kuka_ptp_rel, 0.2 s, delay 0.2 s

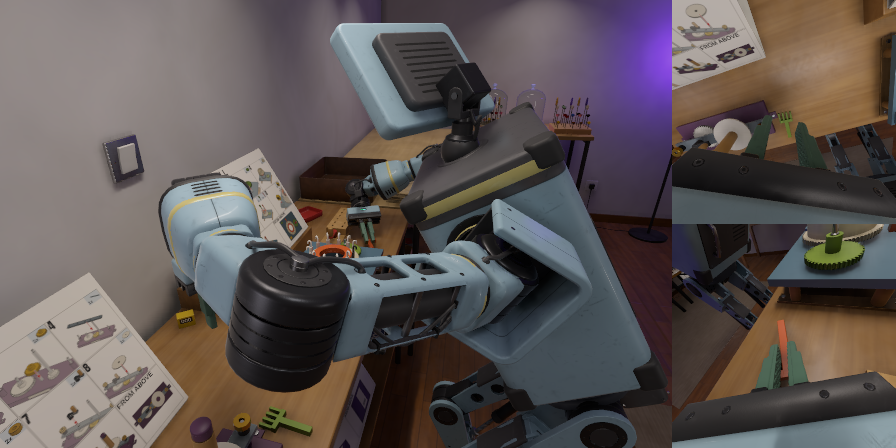R joints 96 71 -89 81 -39 92 -119, 396 -378 28, -40 77 -51, 89 46 1, 11. L joints 150 57 -109 107 -73 91 17, 484 309 211, -1 -1 -100, -49 -87 1, 34. Torso joints 360. Base. Camera 120 774 620, 29 -86 -41, -95 -31 -4

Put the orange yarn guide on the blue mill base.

R: PTP_REL {A1 4.39, A2 0.63, A3 2.82, A4 3.71, A5 -1.40, A6 1.76, A7 8.55}
R: GRIP(0.0)
L: PTP_REL {A1 -0.03, A2 -0.04, A3 -0.01, A4 -0.06, A5 0.00, A6 -0.01, A7 -0.02}
